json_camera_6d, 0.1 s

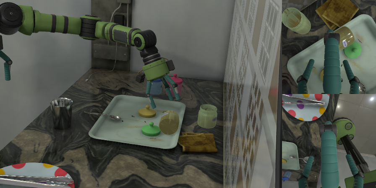R -400 -26 934, -5 92 38, -84 17 -52, 102. L 94 27 1271, 35 94 3, -31 15 -94, 91. Camera 594, 5 -92 -38
{"right": {"position": [-0.400, -0.026, 0.934], "rotation": [0.546, 0.344, -0.763, -0.836, 0.173, -0.520], "gripper": 0.102}, "left": {"position": [0.094, 0.027, 1.271], "rotation": [0.883, -0.320, -0.342, -0.310, 0.147, -0.939], "gripper": 0.091}}

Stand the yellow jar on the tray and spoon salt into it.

{"right": {"position": [-0.400, -0.026, 0.934], "rotation": [0.547, 0.344, -0.763, -0.836, 0.173, -0.521], "gripper": 0.102}, "left": {"position": [0.095, 0.029, 1.272], "rotation": [0.882, -0.324, -0.342, -0.310, 0.148, -0.939], "gripper": 0.091}}
